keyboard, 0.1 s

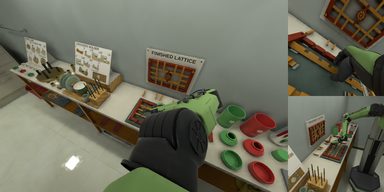R 120 724 484, 7 98 16, 43 -17 89, 35, tips 15 21 124, 24 72 125, 6 72 125, -10 40 66. Base. Head -65 48. Camera 765, 0 74 67, 100 0 0

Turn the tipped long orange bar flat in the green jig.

> f1 x1
